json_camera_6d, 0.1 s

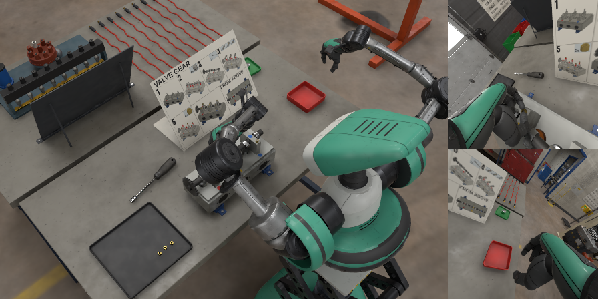R 385 -312 1678, 2 61 79, -43 -71 56, 22, tips 15 21 124, 16 72 125, 6 44 74, -10 40 66, -21 39 60. L -5 -5 1575, 2 60 80, 98 -18 11, 0, tips 17 -35 106, 20 -56 108, 7 -45 63, -10 -43 56, -22 -41 51. Base. Camera 1404, -2 -61 -80
{"right": {"position": [0.385, -0.312, 1.678], "rotation": [-0.902, 0.355, -0.246, -0.431, -0.710, 0.557], "gripper": 0.022, "thumb": [0.015, 0.021, 0.124], "index": [0.016, 0.072, 0.125], "middle": [0.006, 0.044, 0.074], "ring": [-0.010, 0.040, 0.066], "little": [-0.021, 0.039, 0.060]}, "left": {"position": [-0.005, -0.005, 1.575], "rotation": [-0.209, -0.781, 0.589, 0.978, -0.177, 0.111], "gripper": 0.000, "thumb": [0.017, -0.035, 0.106], "index": [0.020, -0.056, 0.108], "middle": [0.007, -0.045, 0.063], "ring": [-0.010, -0.043, 0.056], "little": [-0.022, -0.041, 0.051]}, "base": [0.000, 0.000, 0.000]}

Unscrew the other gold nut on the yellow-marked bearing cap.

{"right": {"position": [0.385, -0.313, 1.678], "rotation": [-0.902, 0.355, -0.246, -0.431, -0.709, 0.558], "gripper": 0.022, "thumb": [0.015, 0.021, 0.124], "index": [0.016, 0.073, 0.125], "middle": [0.006, 0.044, 0.074], "ring": [-0.010, 0.040, 0.066], "little": [-0.021, 0.039, 0.060]}, "left": {"position": [-0.002, -0.006, 1.577], "rotation": [-0.643, -0.602, 0.474, 0.765, -0.520, 0.379], "gripper": 0.000, "thumb": [0.017, -0.038, 0.105], "index": [0.020, -0.053, 0.106], "middle": [0.007, -0.045, 0.063], "ring": [-0.010, -0.043, 0.056], "little": [-0.021, -0.041, 0.051]}, "base": [0.000, 0.000, 0.000]}
